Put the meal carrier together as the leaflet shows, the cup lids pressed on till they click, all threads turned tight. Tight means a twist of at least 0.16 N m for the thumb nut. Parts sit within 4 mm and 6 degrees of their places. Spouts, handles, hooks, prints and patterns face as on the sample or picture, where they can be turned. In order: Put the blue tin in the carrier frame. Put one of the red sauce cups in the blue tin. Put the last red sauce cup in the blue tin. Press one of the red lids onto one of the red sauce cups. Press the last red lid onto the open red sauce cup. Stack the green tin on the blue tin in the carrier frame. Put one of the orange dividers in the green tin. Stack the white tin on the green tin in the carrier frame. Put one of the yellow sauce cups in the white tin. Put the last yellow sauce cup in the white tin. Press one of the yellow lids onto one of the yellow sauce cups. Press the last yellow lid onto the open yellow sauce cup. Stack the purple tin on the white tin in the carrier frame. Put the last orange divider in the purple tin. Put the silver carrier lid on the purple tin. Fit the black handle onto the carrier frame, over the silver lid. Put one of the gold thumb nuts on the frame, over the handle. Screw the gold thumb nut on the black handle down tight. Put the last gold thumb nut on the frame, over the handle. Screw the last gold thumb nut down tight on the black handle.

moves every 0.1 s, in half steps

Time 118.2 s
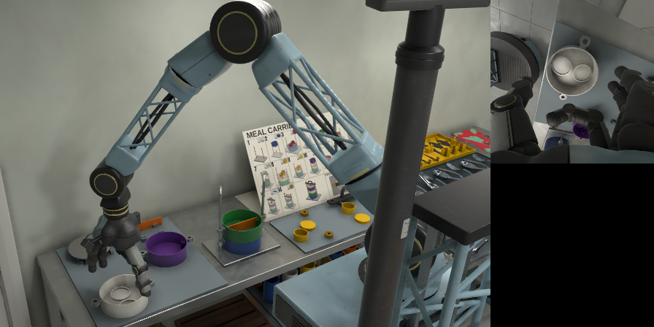C526 R428715528500600500423500564143t500414676i530585678m500580678r470474623e503559516

Rr500501495
hold
hold
R498512500
R498528500
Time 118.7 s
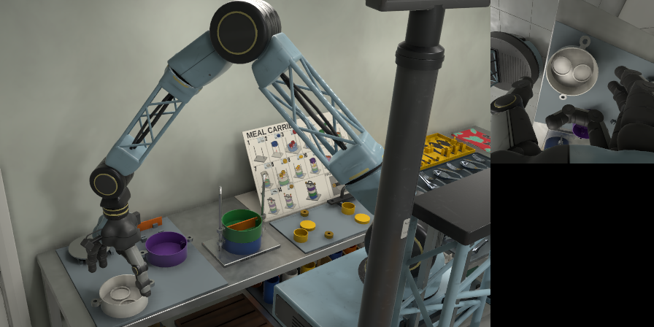C526 R428715528500600500423500564143t500414676i530585678m500580678r470475619e503559516

R498546500
R498552500
R498548500
R500534500
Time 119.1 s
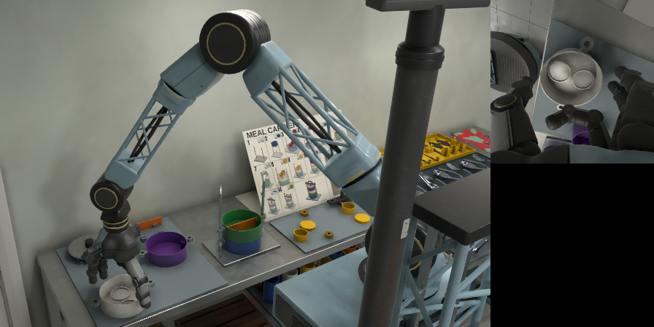C526 R427725528500600500423500564143t500414676i530585678m500580678r470475619e497565517

R500518500
hold
hold
hold
Rt500514501m500491501
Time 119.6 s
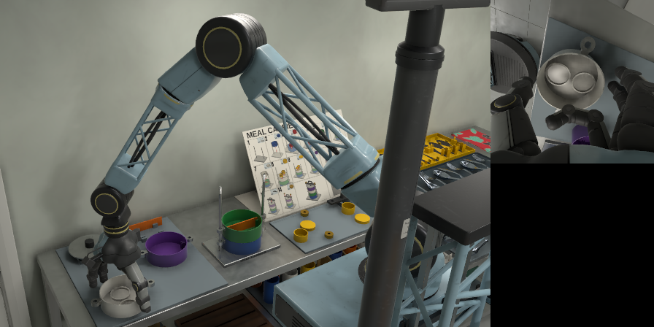C526 R427727528500600500423500564142t500414676i530585678m500580678r470475619e496566517

hold
Rt500514500m500491501
Rt500510499m500493500
Rt500512498m500494499
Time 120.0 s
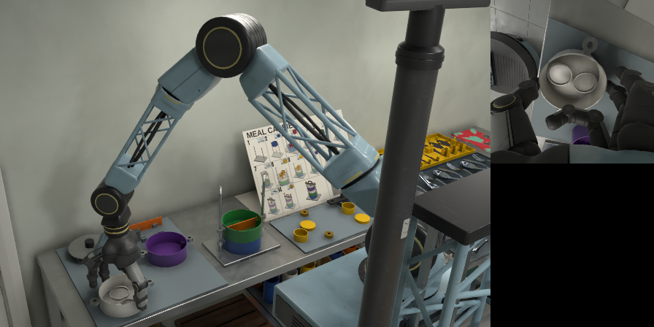C526 R427728528500600500423500564116t500430676i530585678m500570679r470475619e496566517

Rt500511497m500494499
Rm500492499
Rt500505500
Rt500501503
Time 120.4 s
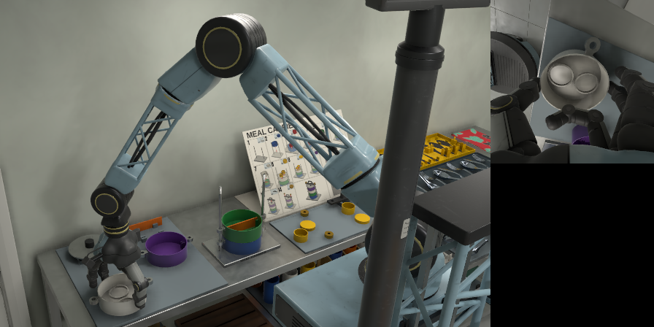C526 R427728528500600500423500564114t500434674i530585678m500571677r470475619e496566517

Rt500502504
Rt500505505
Rt500504504
hold
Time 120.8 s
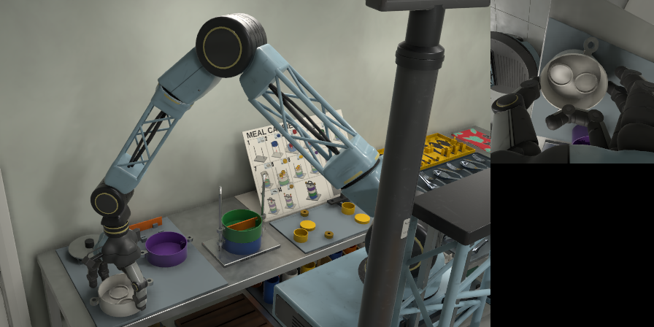C526 R427727528500600500423500564115t500431678i530585678m500570677r470475619e496566517

R500490500
R500474500
R505450503
R516428509
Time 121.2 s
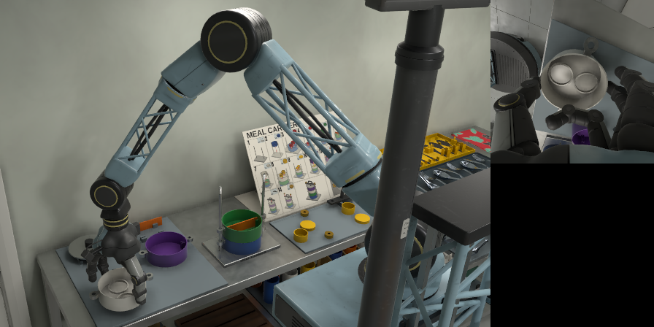C526 R428721528500600500423500564115t500431679i530585678m500570677r470475619e499563516

R532418523
R553418536
R567426546498500500500
R576432552
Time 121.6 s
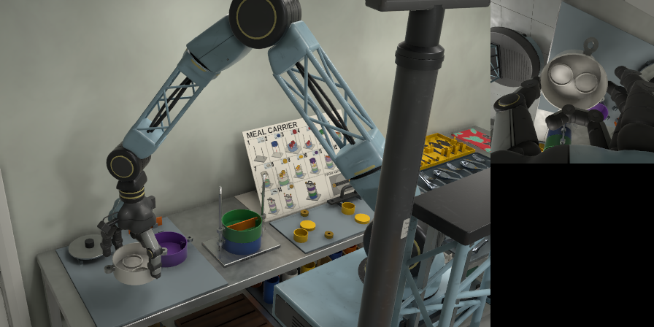C526 R438705536499600500423499564115t500431679i530585678m500570677r470475619e512552517

R576434554
R574436556
R572436557
R571436561
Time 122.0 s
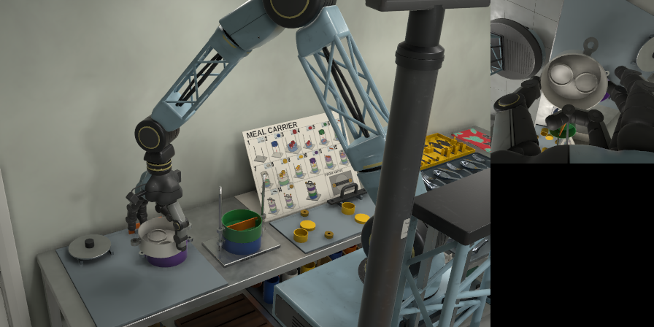C526 R453693547499600500423499564115t500431679i530585678m500570677r470475619e528542518

R570436563
R568436564
R566436566
R566436566
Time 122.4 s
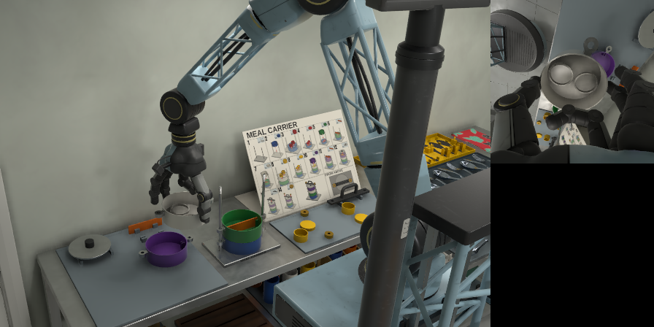C526 R467680560499600500423500564115t500431679i530585678m500570677r470475619e542536517

R566436566
R566438568500498500500
R567444572
R566456578
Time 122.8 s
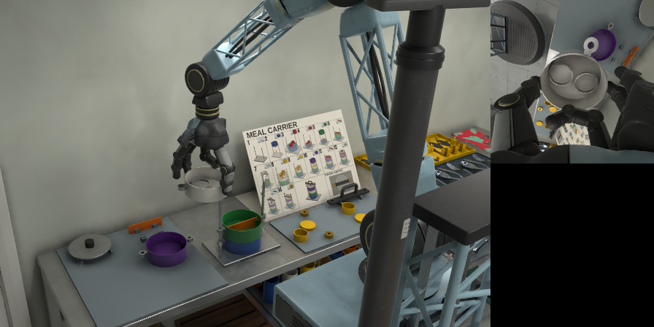C526 R480668574499600500423499563115t500431679i530585678m500570677r470475619e553531515

R565472584
R566490588
R561502585
R551508576
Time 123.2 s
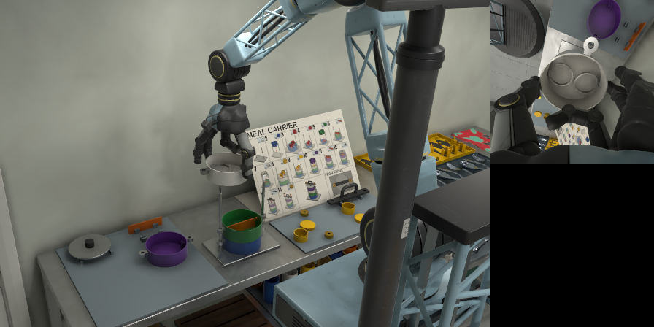C526 R493666591499600499423500563115t500431679i530585678m500570677r470475619e557532519

R539508560
R530508544
R519504527
hold
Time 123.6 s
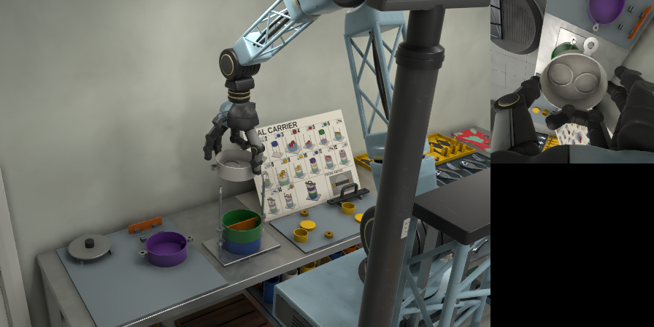C526 R498667599499600500423500563115t500431679i530585678m500570677r470475619e558533524

hold
hold
hold
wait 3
R512504490499500496500
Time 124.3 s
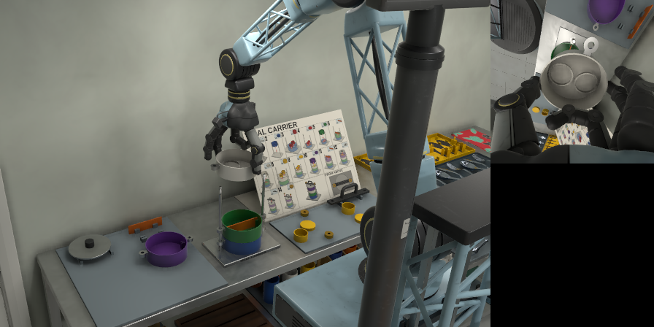C526 R498667599500600500423500563115t500431679i530585678m500570677r470475619e558533524

R523512480497502494500
R525528478497502494500
R517538483e500506514
R509544490e495512521
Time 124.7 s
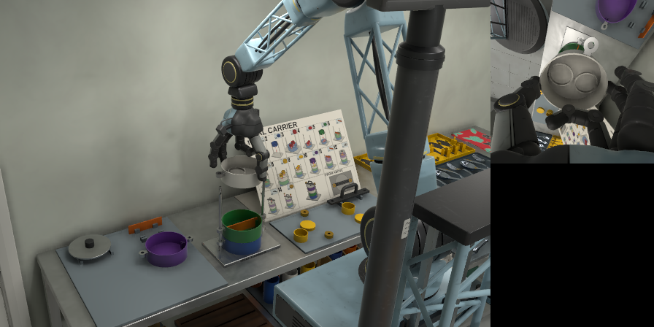C526 R502673595503600498423503564115t500431679i530585678m500570677r470475619e558534525

R504538497500500498500
R502526500
R500516500
R500510500
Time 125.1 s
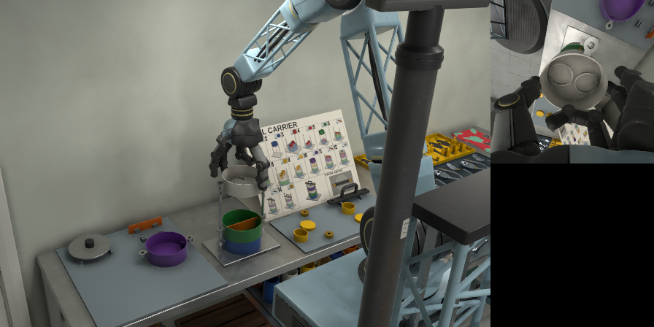C526 R503679595504600498423504564115t500431679i530585678m500570677r470475619e556535528

R500508500
R500508500
R500506500
hold
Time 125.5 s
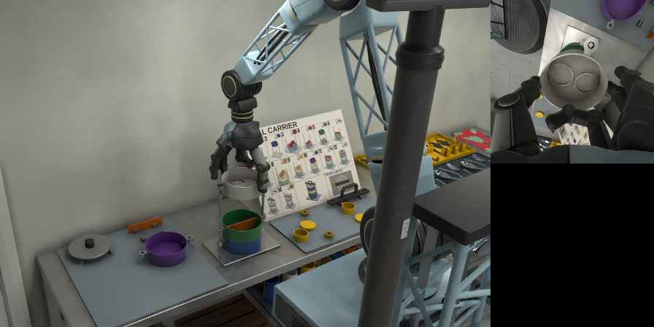C526 R503680595504600498423504564115t500431679i530585678m500570677r470475619e556536529

R500500500
hold
hold
R500512500
R500528500
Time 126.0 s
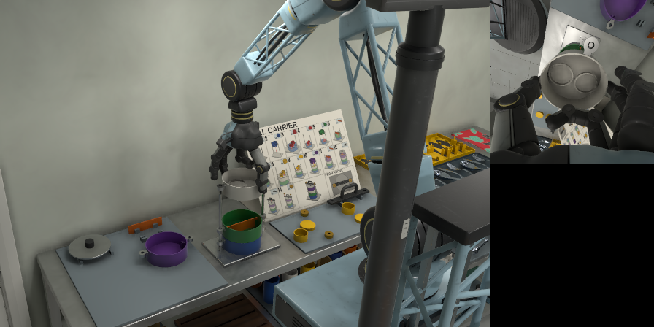C526 R503681595504600498423504564115t500431679i530585678m500570677r470475619e556536529

R500548500
R500558500
R500568498
R500568498
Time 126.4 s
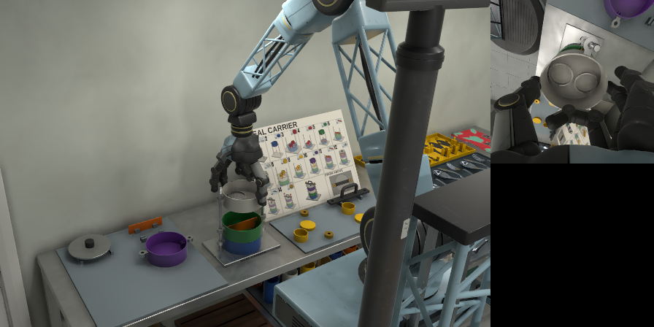C526 R503693595504600498423504564115t500431679i530585678m500570677r470475619e552540535

R502562498
R502552500
R500534500
R500522500
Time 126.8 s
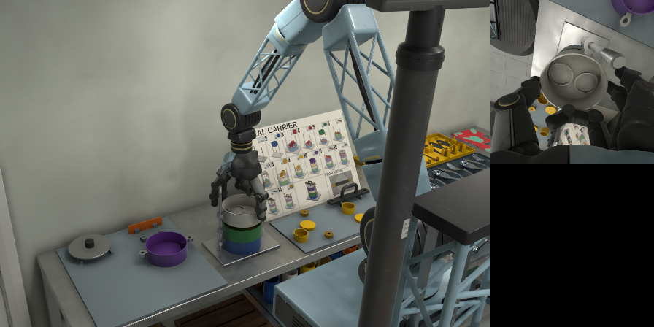C526 R503704595504600498423504564115t500431679i530585678m500570677r470475619e548545541

R500512500
R502508500
R500504500
hold
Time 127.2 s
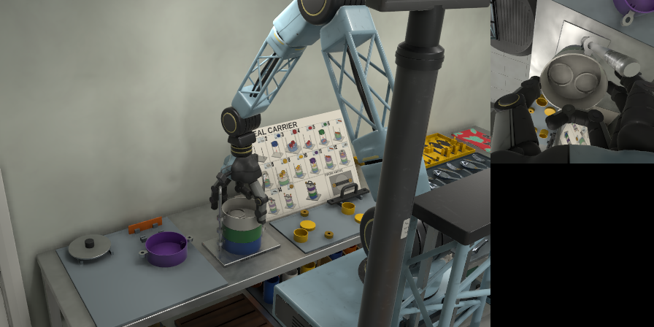C526 R503706595504600498423504564115t500431679i530585678m500570677r470475619e547546542

hold
R500500500t500485498i500509497m500507500
Rt500481496i500519492m500508500
Rt500478494i500519492m500509500
Rt500484495i500517491m500506500
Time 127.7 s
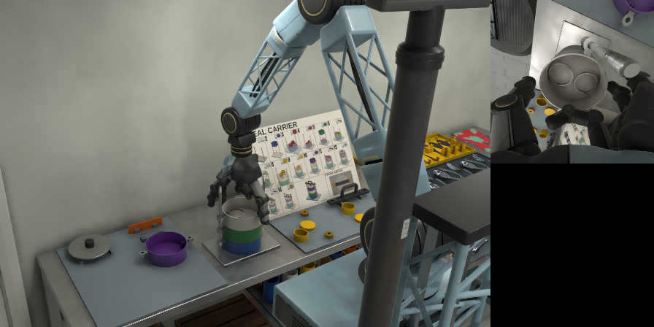C526 R503706595504600498423504564139t500415676i530601672m500577677r470475619e547546542

Rt500497499i500513493m500502501
Rt500506501i500510494
Rt500509502i500508496m500498501
Ri500507496
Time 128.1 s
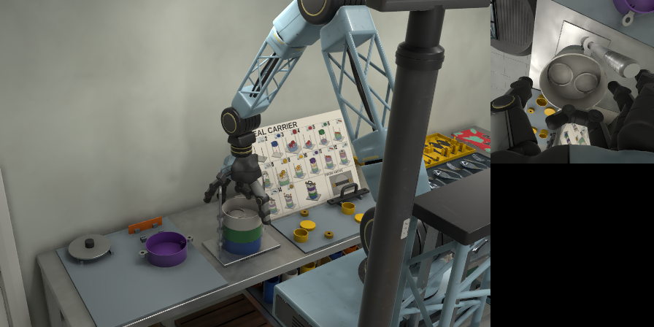C526 R503706595504600498423504564142t500415675i530615664m500579678r470475619e547546542

Rt500505501i500507495m500499500
Ri500505496
hold
hold
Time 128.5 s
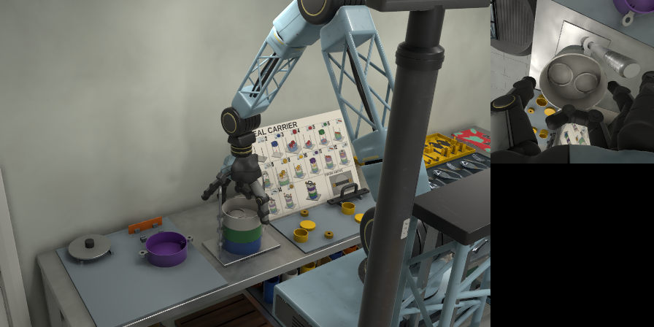C526 R503706595504600498423504564136t500419676i530622659m500578678r470475619e547546542

R500482500i500501499
R502464500
R512442498
R524434496
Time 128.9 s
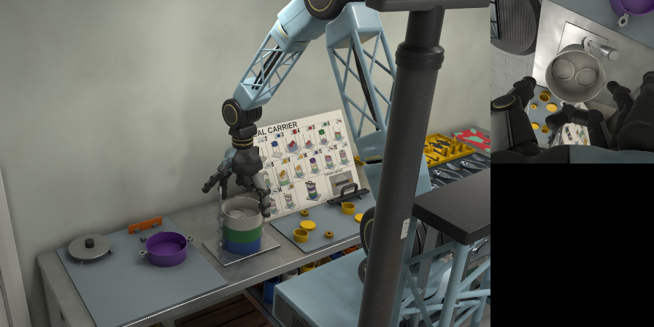C526 R504698595504600499423504564136t500419676i530623658m500578678r470475619e550543538

R543436493
R557446490
R566460493
R564474505500502502500t500501500
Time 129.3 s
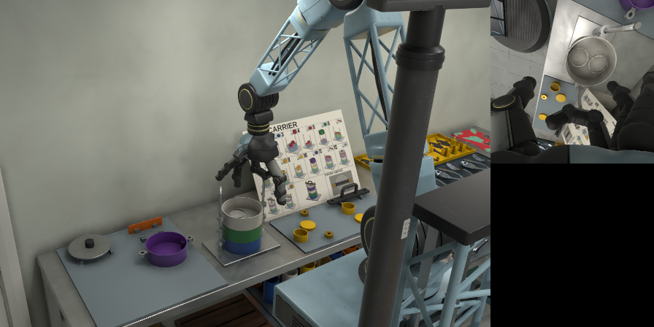C526 R515688593503600499423503564136t500419676i530623658m500578678r470475619e559536530

R561498526503502506500
R562518544505502507500
R564534556506502509500
R564542556506504509500
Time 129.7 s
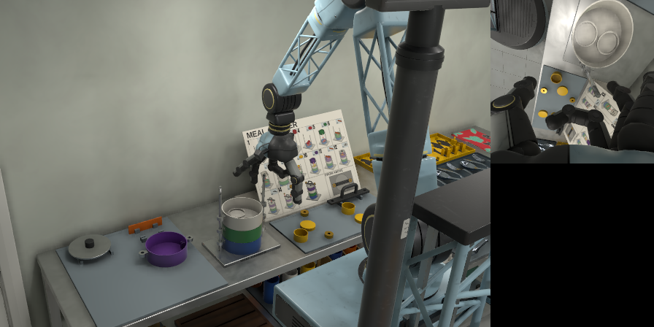C526 R528691602497600502424497565135t500420676i530623658m500578678r470475619e565536532

R558556541
R548566522
R540574509
R538574508
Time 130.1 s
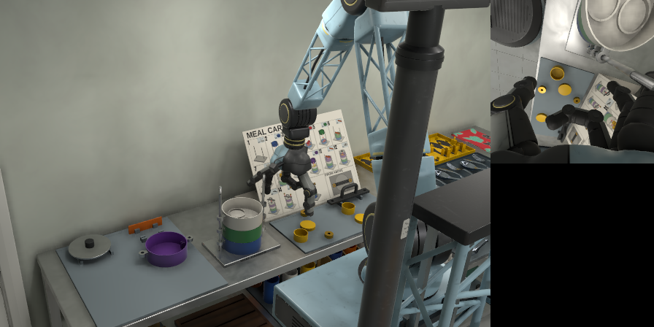C526 R537705607496600503425495566135t500420676i530623658m500578678r470475619e568541543

R538572508
R536568506
R525558504
R512544502
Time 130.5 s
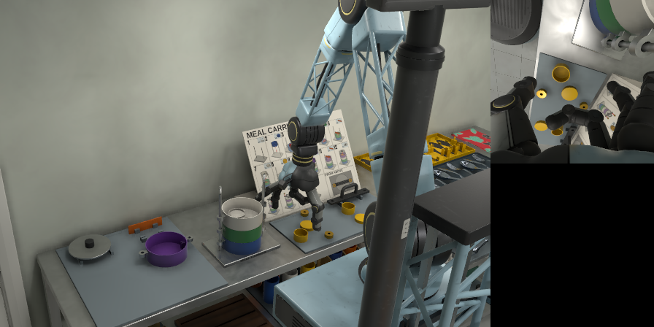C526 R543718609496600503425495566135t500420676i530623658m500578678r470475619e569548553

R502524500
R500508500
hold
hold
hold
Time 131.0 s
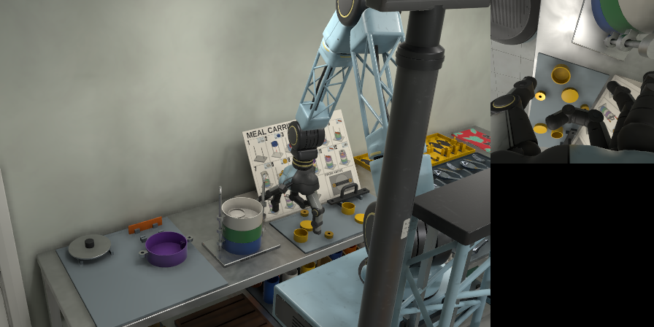C526 R544720609496600503425495566135t500420676i530623658m500578678r470475619e568550555

Rt500521502m500485502
Rt500534504m500480503
Rt500534503m500480503
Rt500533499m500480501
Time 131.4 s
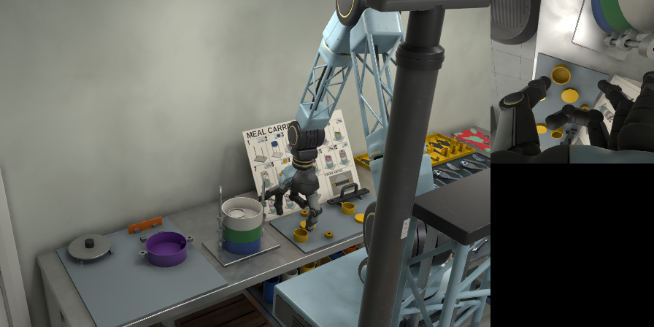C526 R544720609496600503425495566084t500451680i530623658m500558681r470475619e568550555

Rt500531497m500480500
Rt500526496m500480499
Rm500482499
Rm500484499
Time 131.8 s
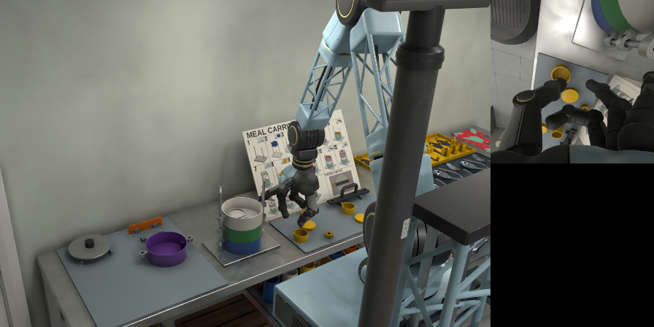C526 R544720609496600503425495566032t500479676i530623658m500534680r470475619e568550555

Rm500485498
Rm500485498
hold
hold
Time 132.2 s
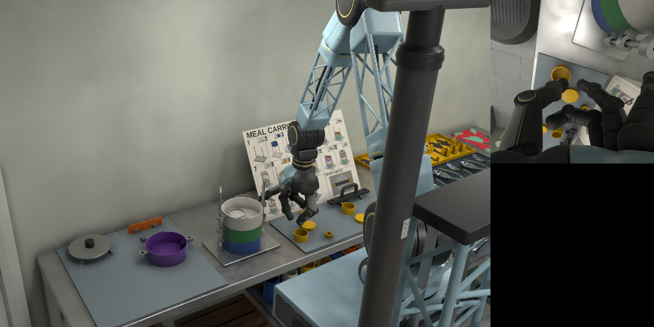C526 R544720609496600503425495566014t500481676i530623658m500518678r470475619e568550555

hold
R500510500
R500522500
R500538500
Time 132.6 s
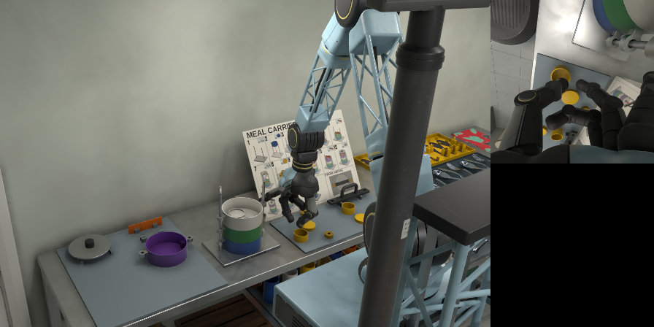C526 R544723609496600503425495566013t500481676i530623658m500517678r470475619e568551556

R500544500
R500540500
R500528500
R500514500
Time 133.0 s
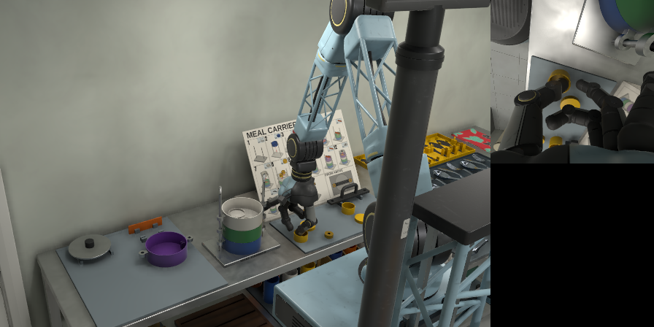C526 R544730609496600503425495566013t500481676i530623658m500517678r470475619e566556561

hold
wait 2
Rt500506500m500495499
hold
Rm500495499
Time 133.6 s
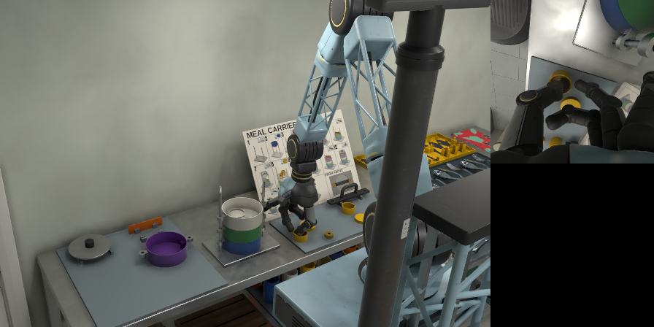C526 R544730609496600503425495566006t500485676i530623658m500514678r470475619e566556562

Rm500495499
hold
Rm500496499
Rt500502500m500495499
Rt500503500
Rm500495499
Rt500504499
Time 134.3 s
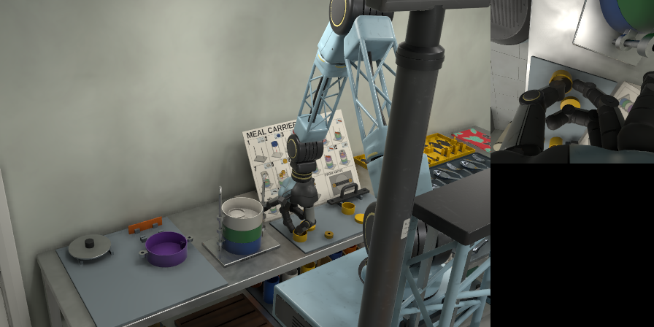C526 R544730609496600503425495566000t500487677i530623658m500509678r470475619e566556562

Rt500504498m500494498
Rt500505497
hold
R500490500
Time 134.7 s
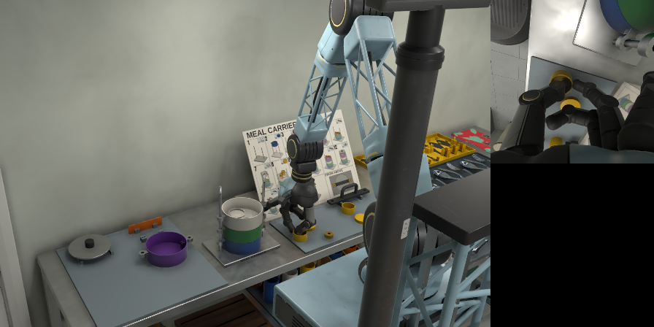C526 R544730609496600503425495566000t500487676i530623658m500509678r470475619e566556562

R500472500
R495448505
R488426514
R482410523
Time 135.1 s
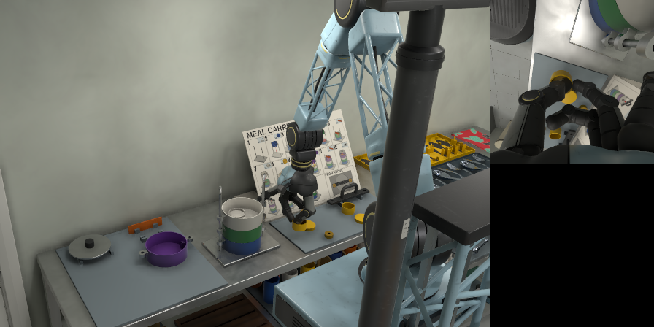C526 R542719610496600503425495566000t500487676i530623658m500509678r470475619e568551556

R476400524
R474400504500500502500
R473404472503500504500
R477408445503500504500
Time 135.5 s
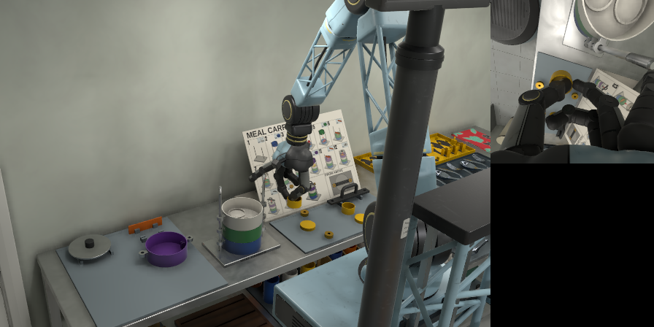C526 R537699609495600505425493566000t500487676i530623658m500509678r470475619e570541542

R480412430503500504500
R478416429503500504500
R476422429503500504500
R465436437503500504500
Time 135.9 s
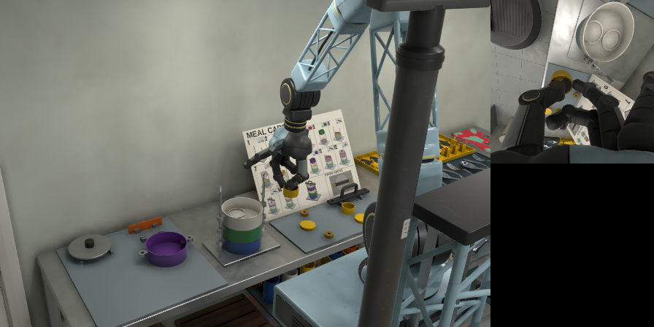C526 R532682595492599508425489566000t500487676i530623658m500509678r470475619e572530521

R453462451501500504500
R440494472
R432522491
R426540504
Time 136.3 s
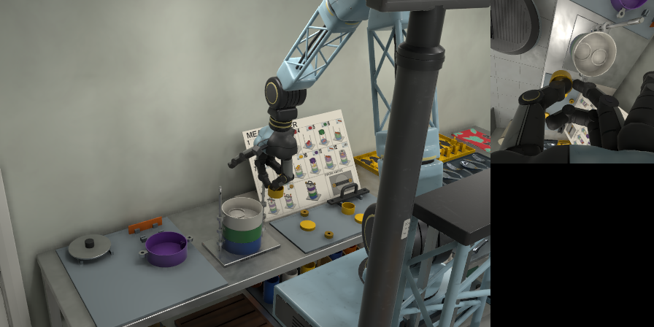C526 R520682590491599508425488566000t500487676i530623658m500509678r470475619e570529516

R427548510
R431548514
R437544513
R447538511502500502500
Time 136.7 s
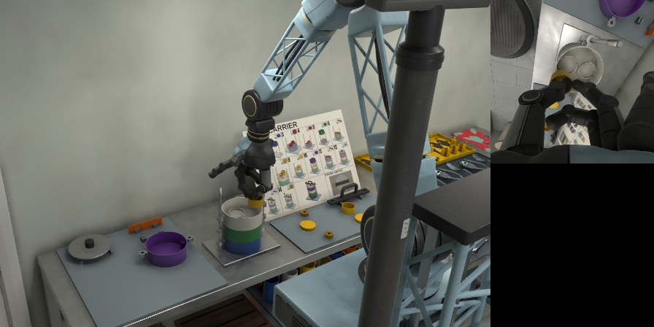C526 R506691592491599507425489566000t500487676i530623658m500509678r470475619e561534527

R459528507
R474516504
R490506502
hold
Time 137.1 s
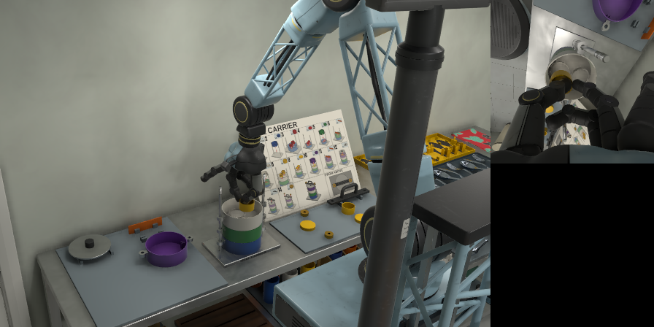C526 R502694593491599508425488566000t500487676i530623658m500509678r470475619e556537531

hold
R500500500
hold
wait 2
R502512498500500502500
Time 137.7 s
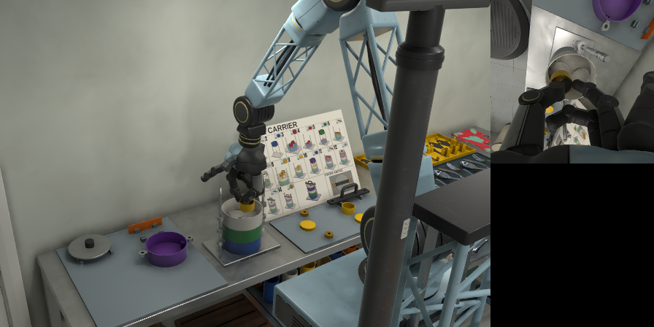C526 R502694593490599508425487565000t500487676i530623658m500509678r470475619e556537531

R504528497501500506500
R506542497501500506500
R506544499503500506500
R502536498
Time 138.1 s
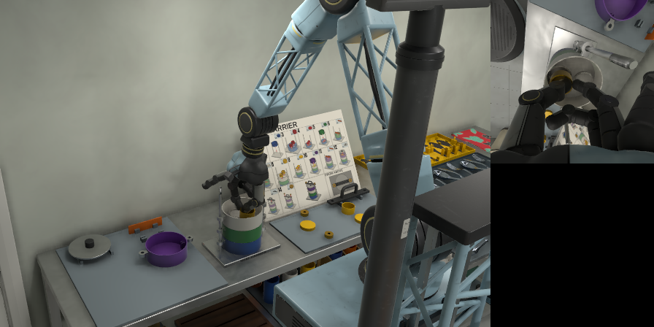C526 R503702593487599510426484565000t500487676i530623658m500509678r470475619e556539535

R502524498
R500514500
R500510500
R500510500
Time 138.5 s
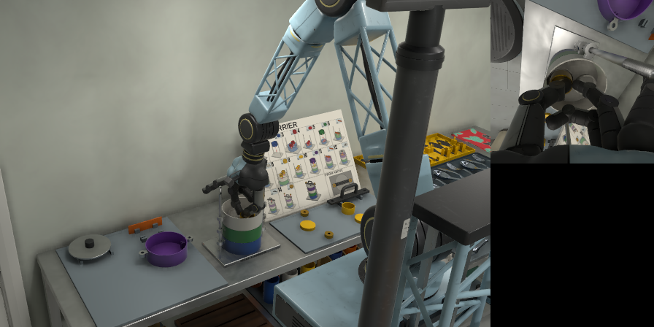C526 R503706592487599510426484565000t500487676i530623658m500509678r470475619e555541538

R500510500
hold
hold
R500500500
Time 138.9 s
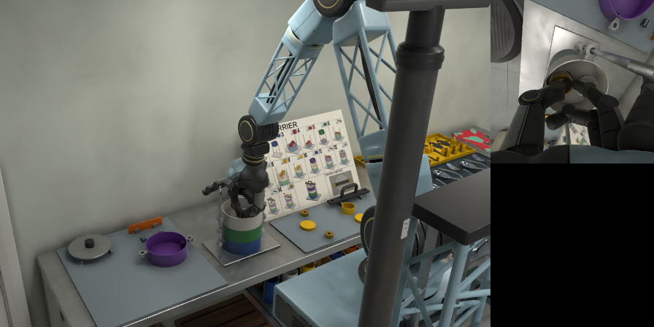C526 R503707592487599510426484565000t500487676i530623658m500509678r470475619e554542538

hold
hold
Rt500496499m500503500
hold
